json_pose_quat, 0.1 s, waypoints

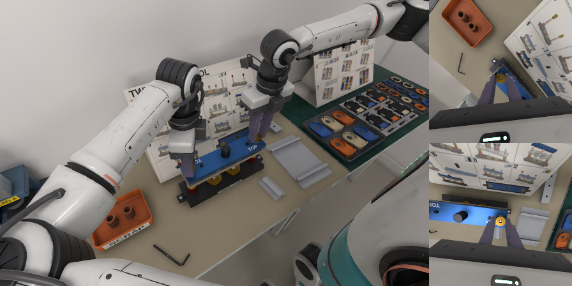R 444 -4 147, 0 0 -100, -5 -100 0, 27. L 451 220 146, 0 0 -100, 83 -56 0, 27. Base. Camera 157 343 605, 54 -37 -76, -54 -84 2
{"right": {"position": [0.444, -0.004, 0.147], "rotation": [0.001, 1.000, -0.025, 0.000], "gripper": 0.027}, "left": {"position": [0.451, 0.220, 0.146], "rotation": [0.002, 0.883, 0.469, -0.001], "gripper": 0.027}, "base": [0.000, 0.000, 0.000]}

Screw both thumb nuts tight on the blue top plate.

{"right": {"position": [0.444, -0.005, 0.146], "rotation": [0.001, 0.965, -0.262, 0.000], "gripper": 0.000}, "left": {"rotation": [0.002, 0.970, 0.241, -0.001], "gripper": 0.000}}
